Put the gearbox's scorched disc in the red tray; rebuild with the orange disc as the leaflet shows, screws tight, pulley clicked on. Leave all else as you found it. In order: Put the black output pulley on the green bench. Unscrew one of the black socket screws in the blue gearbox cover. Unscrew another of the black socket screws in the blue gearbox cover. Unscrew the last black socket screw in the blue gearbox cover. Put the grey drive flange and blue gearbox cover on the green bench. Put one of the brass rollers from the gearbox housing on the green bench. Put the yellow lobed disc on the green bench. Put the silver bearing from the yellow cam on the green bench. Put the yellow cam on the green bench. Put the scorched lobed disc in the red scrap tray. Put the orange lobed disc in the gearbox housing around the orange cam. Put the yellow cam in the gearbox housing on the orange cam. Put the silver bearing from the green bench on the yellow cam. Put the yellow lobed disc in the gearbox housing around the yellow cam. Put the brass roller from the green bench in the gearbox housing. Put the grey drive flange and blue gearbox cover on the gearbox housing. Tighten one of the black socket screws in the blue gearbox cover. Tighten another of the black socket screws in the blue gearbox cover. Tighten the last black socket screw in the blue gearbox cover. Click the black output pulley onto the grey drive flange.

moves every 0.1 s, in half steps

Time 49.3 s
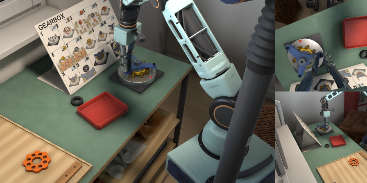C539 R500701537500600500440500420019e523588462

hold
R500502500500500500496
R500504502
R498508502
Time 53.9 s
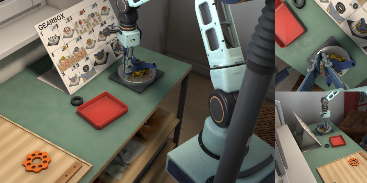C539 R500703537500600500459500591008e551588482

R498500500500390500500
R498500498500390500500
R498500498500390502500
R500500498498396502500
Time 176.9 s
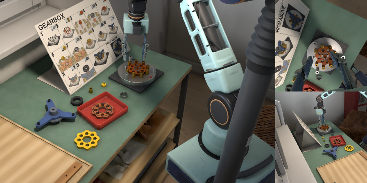C539 R508702556500600500600500510065e540593483

R432484451500506500464
R419494442498506498500
R419498442498506498500
R421508443500506500500
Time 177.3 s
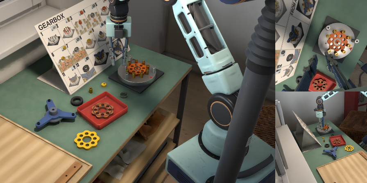C539 R489700543501600500600499504029e532591476

R425518445500508502500
R438544455500508500500
R453566468500506500500
R473568483498504500500
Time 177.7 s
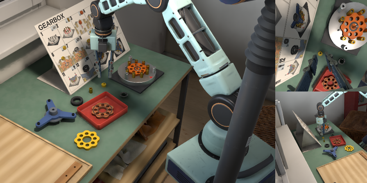C539 R477709535501600500600499500029e524595473

R490552492500504502500
R498528498
hold
hold
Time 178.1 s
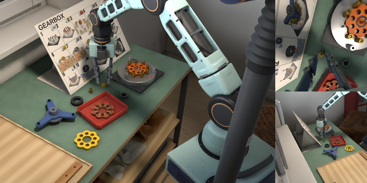C539 R476716533500600500600500498029e522598475

hold
R500508502
R500516502
R500520500
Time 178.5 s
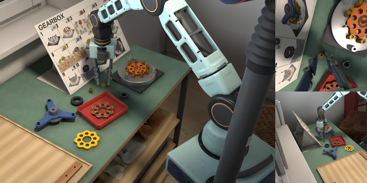C539 R476718534500600500600500498029e522599475

R500518500
R500512500
hold
hold
R500500500500500500471
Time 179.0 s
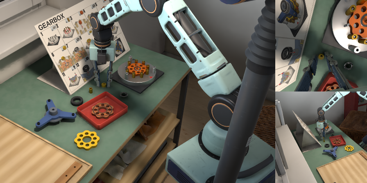C539 R476720534500600500600500498029e521600476

hold
hold
hold
hold
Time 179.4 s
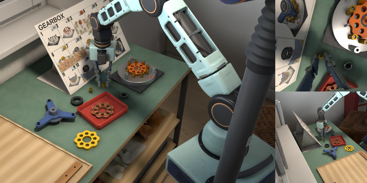C539 R476720534500600500600500498019e521600476

hold
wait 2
R502474502
R504446502
R514422505
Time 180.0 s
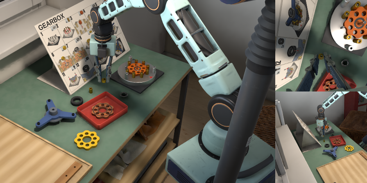C539 R477712534500600501600500498019e523597474

R527414513
R549424524
R568442535
R580472540
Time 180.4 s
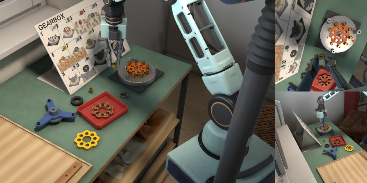C539 R489697540499600501600501498019e531589472

R586492544
R588506546
R584512544500502500500
R559526529
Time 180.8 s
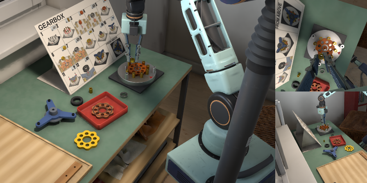C539 R507699549499600500600501497019e539588477

R533536517500500498500
R512526505
hold
hold
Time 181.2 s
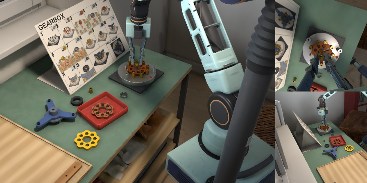C539 R510703550500600500600500497019e540590479

hold
hold
R500502502500502500500
R500506502
R500506500
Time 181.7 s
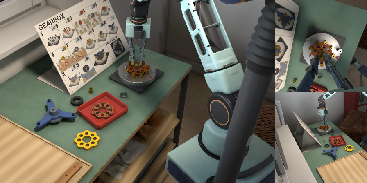C539 R510704551500600500600500496019e539590480

R500506500
R500504500
R500506500
R500508500
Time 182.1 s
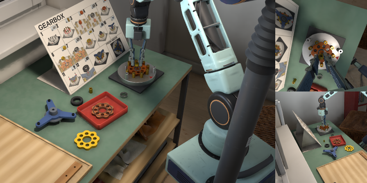C539 R510705551500600500600500496019e539590480

R500512500
R500512500
R500512500
R500510500
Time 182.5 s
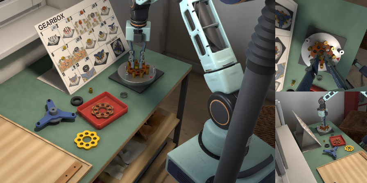C539 R510707551500600500600500496019e539591481

R500510500
R500512500
R500510500
R500506500
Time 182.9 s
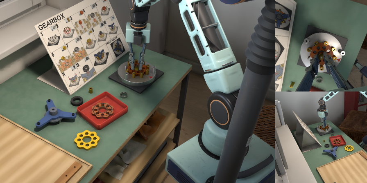C539 R510709551500600500600500496019e538592481

hold
hold
R500500500500500500514
R500500500500500500510
hold
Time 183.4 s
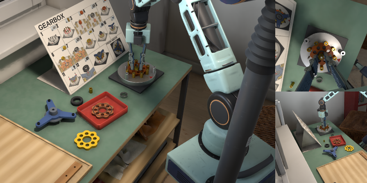C539 R510710551500600500600500496028e538592481

hold
hold
hold
R500484500
R498466498500500500511
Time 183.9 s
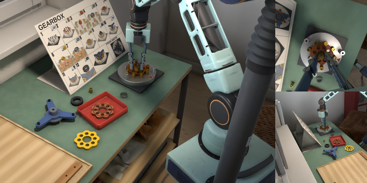C539 R510708551500600500600500496029e539592481

R493460482500502500500
R486466461500506500500
R475480435500508500500
R466492415500510500500
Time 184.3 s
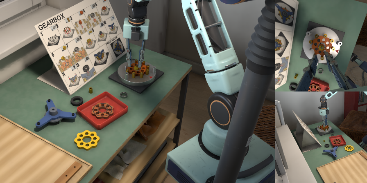C539 R507701543500600500600500493029e539586474

R464502406498510500500
R464510406498510500500
R468536421500510500500
R475560437500510500500
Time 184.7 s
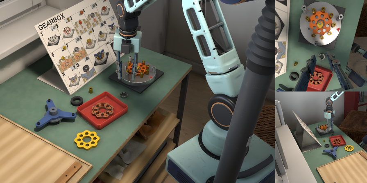C539 R499705523500600501599500485040e537581463

R486562465498508500500
R495550484498506500500
R500530496
hold
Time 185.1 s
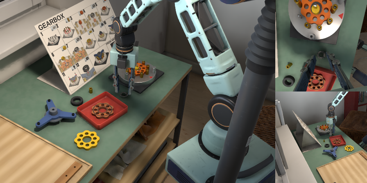C539 R497716518500600500598500480040e532584465

hold
hold
R500508500
R500516500
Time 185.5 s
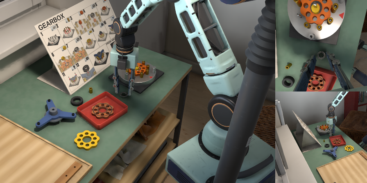C539 R497717518500600500598500481040e532584465

R500522500
R500518500
R500512500
hold
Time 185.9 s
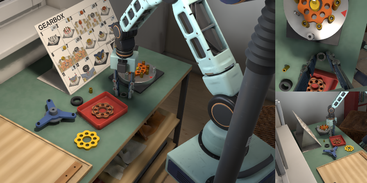C539 R497720518500600500598500481040e531586467

hold
R500498500500502500460
hold
R500500500500500500500
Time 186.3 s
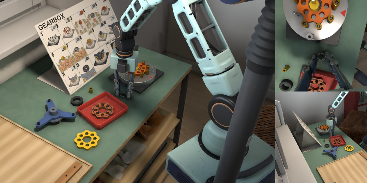C539 R497720518500600500598500480030e531586467

hold
hold
hold
R500476502
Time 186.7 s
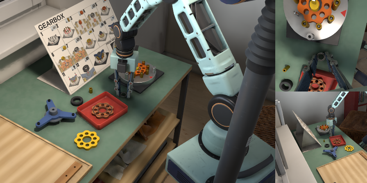C539 R497720518500600500598500480030e531586467

R502448504
R505424512
R509416526
R518424545
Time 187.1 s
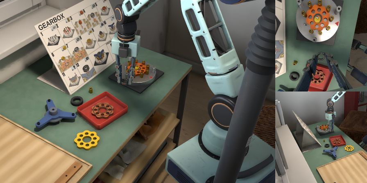C539 R499703522500600500598500480030e536580462

R525442563
R530468579
R532488589
R532506591
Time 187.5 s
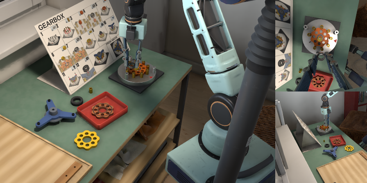C539 R506697540500600499598500480030e539583469

R532516583
R523526559
R513532533
R505524512
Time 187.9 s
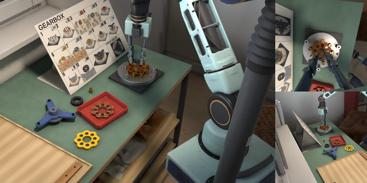C539 R510703551500600499598500480030e538590478

R500508502
hold
hold
R498506500500500494500
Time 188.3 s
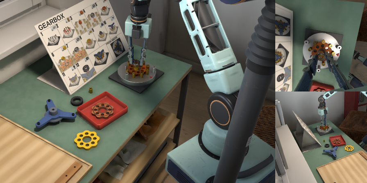C539 R510703551500600500598499480030e538590479

R496512500497500486500
R496518502497500482500
R496516502497500484500
R498512500
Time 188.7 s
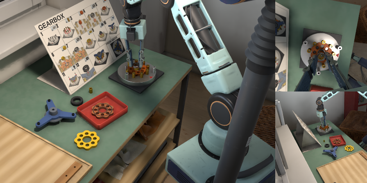C539 R509706551512599498597488480030e532595480

R500508500
hold
R504500498
R504500498500500504500
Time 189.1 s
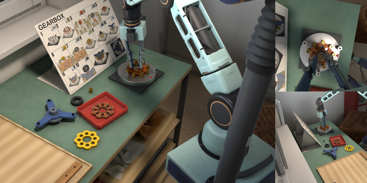C539 R510707551511599498597488480030e532596480

R502500500502500510500
R502502502503500512500
R502502500503500512500
R500500500500500508500
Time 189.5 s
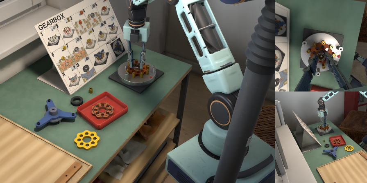C539 R510707551503600500598497480030e536593480

hold
hold
hold
hold
R500504500502500502500
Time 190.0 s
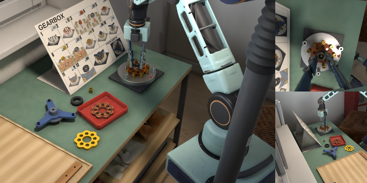C539 R510707551503600499598497480030e536593480

R502508500
R502510500500500504500
R500508500
R500506500500500502500
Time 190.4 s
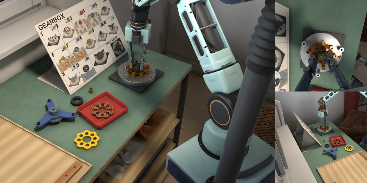C539 R510709551500600500598499480030e537593481

hold
hold
R500500500500500500514
R500500500500500500510
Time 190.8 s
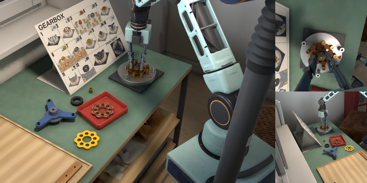C539 R510709551500600500598500480031e537592481

hold
hold
hold
hold
R500482500
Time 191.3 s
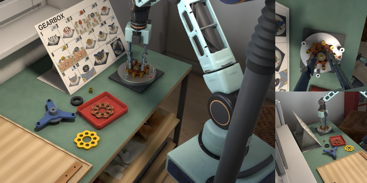C539 R510709551500600500598500480040e537592481

R498466496500500500540
R491460480500500500540
R482468459500502500540
R469480431500502500540
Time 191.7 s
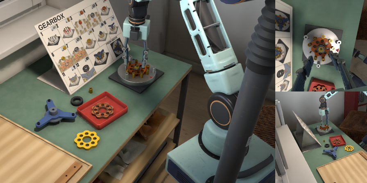C539 R508702546500600500598500479060e538588476

R460492410500502500531
R456498400498504498500
R455500398498504498500
R456500402
